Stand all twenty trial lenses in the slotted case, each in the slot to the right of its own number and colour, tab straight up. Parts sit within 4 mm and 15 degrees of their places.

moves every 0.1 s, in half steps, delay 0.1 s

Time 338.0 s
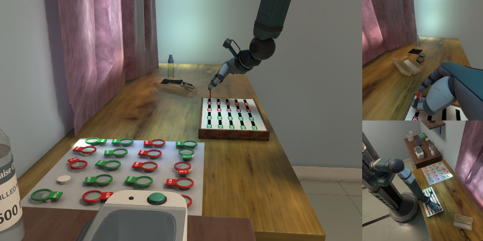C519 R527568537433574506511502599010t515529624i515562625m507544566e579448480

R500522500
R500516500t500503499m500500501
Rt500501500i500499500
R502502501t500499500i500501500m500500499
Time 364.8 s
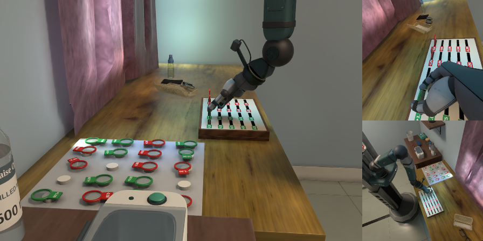C519 R522569478426564479509540591017t515525624i515569625m507544574e564439459

R499462497t500494500i500506500
R492464468502490496500
R483472435505476494500
R474486407508466492500
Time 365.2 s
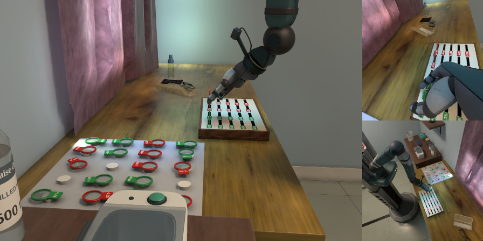C519 R521562474428565476504539592024t515520624i515574625m507544574e567432455

R468496389510460493500
R467498382510458493500
R467498378510456493500
R465498377510454493500
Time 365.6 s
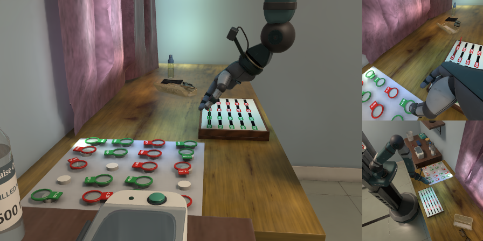C519 R515561450442571461478532592026t515519624i515575625m507544574e562428443

R465498377510454493500
R466498375511454496500
R466498375511454496500
R466500375511456496500
